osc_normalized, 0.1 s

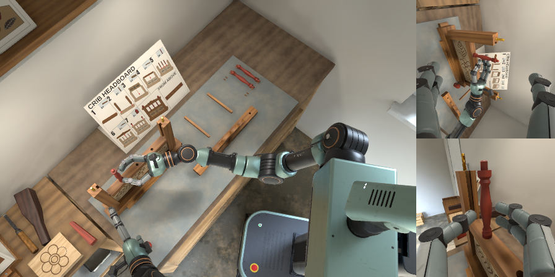R 752 -83 250, 87 50 0, 50 -87 1, 27, tips 0 -22 144, 12 22 146, -12 22 146. L 660 107 401, 57 -58 -57, 41 -41 82, 126, tips 0 75 145, 12 -74 147, -12 -74 147. Base. Camera 399 172 1415, 7 -36 -93, -98 -19 0

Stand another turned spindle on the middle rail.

[-0.120, -0.036, -0.029, -0.045, 0.008, 0.100, 0.70, 0.000, 0.006, 0.000, 0.000, -0.007, -0.001, 0.000, 0.000, 0.000, 0.000, 0.000, 0.000, 0.000, 0.000, 0.000, -1.00, 0.000, 0.000, 0.000, 0.000, 0.000, 0.000, 0.000, 0.000, 0.000, 0.000, 0.000, 0.000]
